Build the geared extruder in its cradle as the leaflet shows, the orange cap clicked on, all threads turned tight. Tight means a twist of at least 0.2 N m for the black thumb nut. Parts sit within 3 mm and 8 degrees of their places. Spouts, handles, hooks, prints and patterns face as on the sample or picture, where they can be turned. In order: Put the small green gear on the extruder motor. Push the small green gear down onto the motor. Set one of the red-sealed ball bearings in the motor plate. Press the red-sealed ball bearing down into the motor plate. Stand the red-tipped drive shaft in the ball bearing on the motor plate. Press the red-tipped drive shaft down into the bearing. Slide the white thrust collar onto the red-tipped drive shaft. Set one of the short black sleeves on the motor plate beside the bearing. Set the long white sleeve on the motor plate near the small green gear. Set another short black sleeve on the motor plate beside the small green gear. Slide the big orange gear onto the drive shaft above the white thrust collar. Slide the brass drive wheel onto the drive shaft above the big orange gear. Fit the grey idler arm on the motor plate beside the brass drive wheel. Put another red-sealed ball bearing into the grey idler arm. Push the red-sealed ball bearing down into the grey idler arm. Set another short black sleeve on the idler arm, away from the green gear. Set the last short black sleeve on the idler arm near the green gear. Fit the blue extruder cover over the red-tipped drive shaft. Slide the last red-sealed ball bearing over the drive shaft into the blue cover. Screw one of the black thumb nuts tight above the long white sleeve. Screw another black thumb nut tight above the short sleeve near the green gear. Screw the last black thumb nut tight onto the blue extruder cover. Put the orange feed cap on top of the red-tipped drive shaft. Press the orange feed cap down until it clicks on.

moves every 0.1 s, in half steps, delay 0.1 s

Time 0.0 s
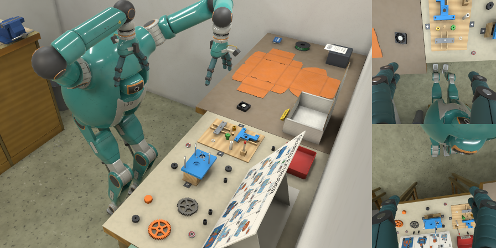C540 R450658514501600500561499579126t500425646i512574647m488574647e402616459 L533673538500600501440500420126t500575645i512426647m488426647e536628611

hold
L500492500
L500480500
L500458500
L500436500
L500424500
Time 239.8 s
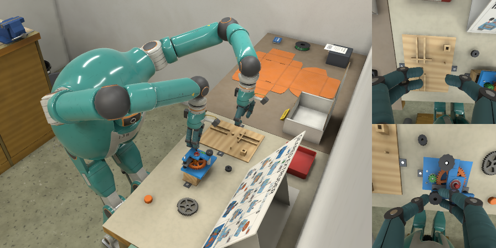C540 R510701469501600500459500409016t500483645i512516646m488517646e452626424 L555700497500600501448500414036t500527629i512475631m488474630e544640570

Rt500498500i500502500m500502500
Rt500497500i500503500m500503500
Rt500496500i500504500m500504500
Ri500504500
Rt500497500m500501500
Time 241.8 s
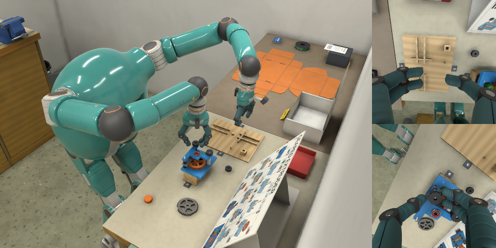C540 R509701468501600500596499528029t500476645i512523646m488522646e453640418 L555700497500600501448500414036t500527629i512475631m488474630e544640570

R501500498500396500500
R501500498500396500500
R501500498500396500500e502514497
R501500498500396500500
R503498500500394500500
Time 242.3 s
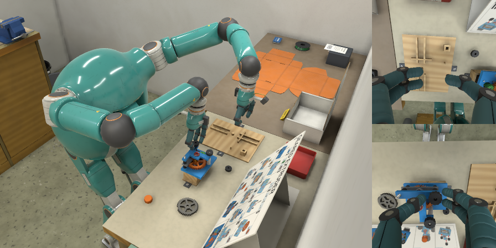C540 R510701468501600500532500595029t500476645i512523646m488522646e454645417 L555699497500600500448500414036t500527629i512475631m488474630e544640570

R503502500500396500500e504516498
R502500501500396500500
R502500501500396500500e503510500
R502498501500396500500
R502500501500396500500
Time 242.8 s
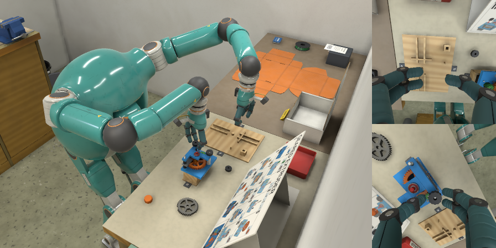C540 R510701468500600500440500580029t500476645i512523646m488522646e455648416 L555699497500600500448500414036t500527629i512475631m488474630e544640570

R500502503500396500500e503512500
R500500503498394499500
R500500503498396499500
R499500502500400500500e501512498
R500500500500416500500
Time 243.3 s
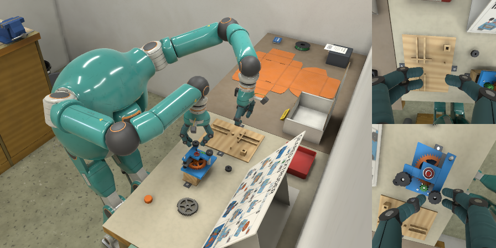C540 R510701468501600500400501496029t500476645i512523646m488522646e456652417 L555700497500600501448500414036t500527629i512475631m488474630e544640570

R502500501500436500500
R502502501500464500500
R500500500
R498500499500498500500
hold
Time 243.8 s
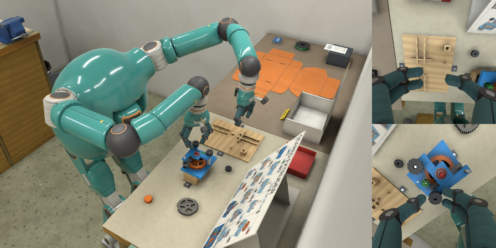C540 R510701468501600500406501466029t500476645i512523646m488522646e457653417 L555700497500600501448500414036t500527629i512475631m488474630e544640570

hold
R500500500500512500500t500504500i500497500m500497500
R500500500502520501500t500511500i500489500m500489500
R500500500502514501500t500511500e500490503
R500500500500508500500t500501500i500500501m500499500
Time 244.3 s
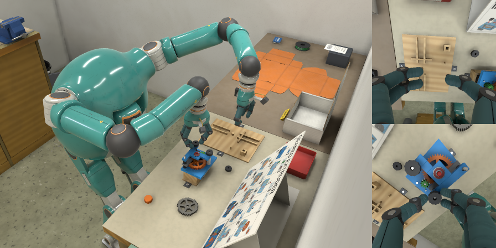C540 R510701468500600500403500475018t500482646i512517647m488517647e456652416 L555700497500600501448500414036t500527629i512475631m488474630e544640570

R500500500500524500500t500506497i500498498m500498498
R500502500500548500500t500512494i500493496m500492496
R500500497500574500500t500516492i500489495m500489495
R500500497499592502500t500514493m500490496
R500500497499602502500t500516493i500488496m500489496e497488500
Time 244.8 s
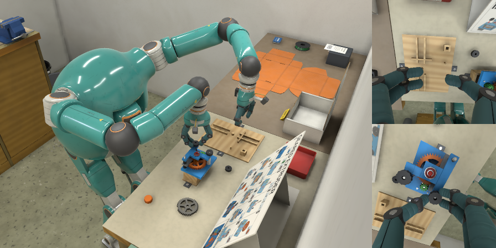C540 R510702468500600500404500526016t500483644i512517646m488516645e456651417 L555700497500600501448500414036t500527629i512475631m488474630e544640570

R497498498500602500500t500515494
R497498498500604500500e494484498
R497498498500602500500
R497498498499602502500
R496498499499602502500e496482502
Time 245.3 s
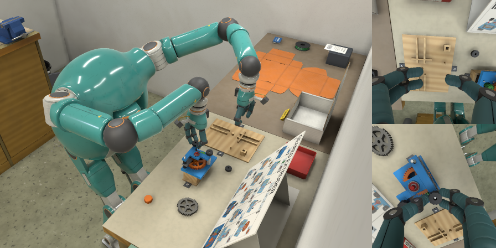C540 R510702468500600500466500594016t500484644i512517646m488516645e455648416 L555700497500600501448500414036t500527629i512475631m488474630e544640570

R497500500500602500500
R497500500500604500500
R497498500500604500500e494482501
R497498500500604500500
R498500503500604500500
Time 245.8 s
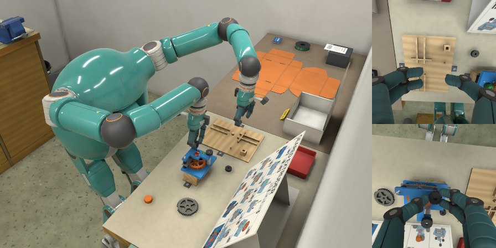C540 R509702467500600500557500582016t500484644i512517646m488516645e454643417 L555700497500600501448500414036t500527629i512475631m488474630e544640570

R498500503499604502500e500482507
R498498503499602502500
R500498503500602500500e496476505
R499500502500604500500
R500500503500602500500
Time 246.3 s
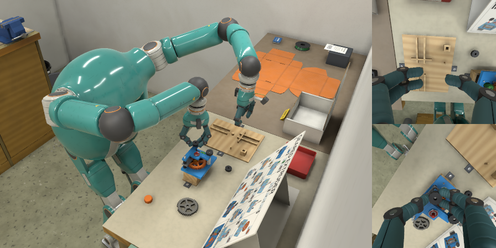C540 R509702468500600500600500500016t500484645i512517646m488516645e453638418 L555700497500600501448500414036t500527629i512475631m488474630e544640570

R500500503500604500500
R500500503500604500500e497476510
R500500503499604502500
R502500501499602502500
R502500501500602500500e499480512
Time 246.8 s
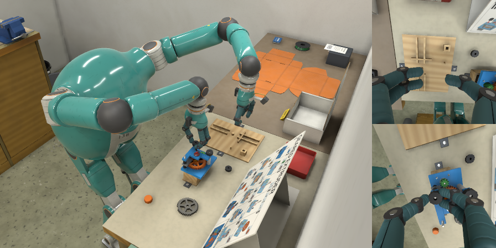C540 R509702469500600500558500418016t500484645i512517646m488516645e453633421 L555700497500600501448500414036t500527629i512475631m488474630e544640570

R502500501500604500500
R503500500500604500500
R503500500500600500500e496474515
R503500500499582502500
R501500498499562502500
